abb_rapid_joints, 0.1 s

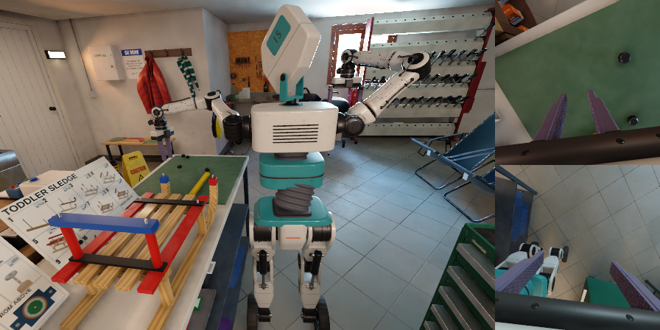R joints -2 131 33 111 -42 97 -143, 320 -301 366, 0 0 -100, 0 -100 0, 128. L joints 106 21 95 80 -108 -82 -30, 288 666 146, -1 -1 -100, 93 -36 -1, 40. Torso joints 390. Base. Camera -890 129 602, 91 6 -40, 5 -100 -4
T_ROB_R: MoveAbsJ [-2.4,130.8,32.8,110.7,-41.5,96.8,-142.9], vmax, fine, tool0;
T_ROB_R: g_MoveTo 128.0;
T_ROB_L: MoveAbsJ [106.3,21.2,95.4,80.1,-107.8,-82.1,-30.1], vmax, fine, tool0;
T_ROB_L: g_MoveTo 40.1;
Set_torso [389.7];
Set_base [0.0,0.0,0.0];

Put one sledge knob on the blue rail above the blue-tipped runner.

T_ROB_R: MoveAbsJ [-2.4,130.8,32.7,110.8,-41.6,96.7,-142.9], vmax, fine, tool0;
T_ROB_L: MoveAbsJ [101.8,20.9,100.0,71.5,-105.5,-80.4,-17.2], vmax, fine, tool0;
Set_torso [390.6];
